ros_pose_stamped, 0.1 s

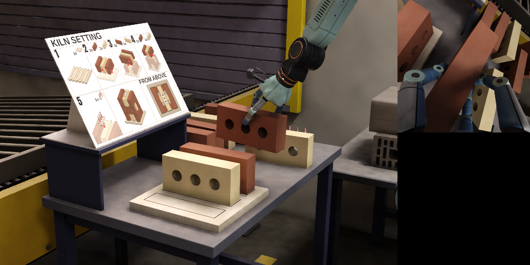R 452 102 182, 62 3 -78, 7 -100 2, 38, tips 0 -41 147, 7 19 141, -11 17 141. Base. Camera -407 1524 633, 57 -77 -29, -80 -60 0
pose: {position: {x: 0.4518, y: 0.1024, z: 0.1817}, orientation: {x: -0.944, y: -0.036, z: -0.328, w: 0.002}}
gripper: {position: 0.0383}
thumb: {thumb_x: 0.0000, thumb_y: -0.0412, thumb_z: 0.1471}
index: {index_x: 0.0070, index_y: 0.0189, index_z: 0.1407}
middle: {middle_x: -0.0108, middle_y: 0.0169, middle_z: 0.1407}
base: {forward: 0.0000, left: 0.0000, turn_left: 0.000}

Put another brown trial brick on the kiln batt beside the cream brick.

pose: {position: {x: 0.4503, y: 0.1478, z: 0.2096}, orientation: {x: -0.942, y: -0.043, z: -0.333, w: 0.011}}
gripper: {position: 0.0236}
thumb: {thumb_x: 0.0000, thumb_y: -0.0007, thumb_z: 0.1304}
index: {index_x: -0.0044, index_y: -0.0054, index_z: 0.1267}
middle: {middle_x: 0.0052, middle_y: -0.0050, middle_z: 0.1267}
base: {forward: -0.0001, left: 0.0000, turn_left: 0.000}
